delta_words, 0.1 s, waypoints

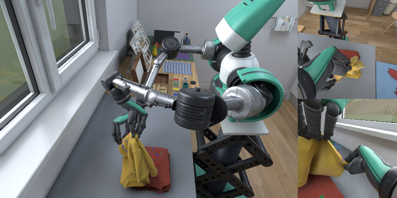R -95 650 629, -2 77 -64, -87 -33 -37, 1, tips 12 37 125, 21 52 126, 8 54 128, -13 47 122, -28 49 109. L -25 538 558, -3 83 -55, -87 -30 -40, 0, tips 15 -36 125, 21 -52 126, 5 -51 126, -13 -47 122, -28 -49 110. Base. Camera 783, 2 56 83, 100 -4 0

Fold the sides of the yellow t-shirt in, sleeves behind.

R left 4 up 1 near 4 tipaway 1 cw 3 tipright 2 close 1t508536482i498477489m498484491r500501500l500501500 L left 10 up 4 near 8 tipaway 2 cw 3 tipright 1 close 1t504463482i498522490m500510494r500500500l500499500
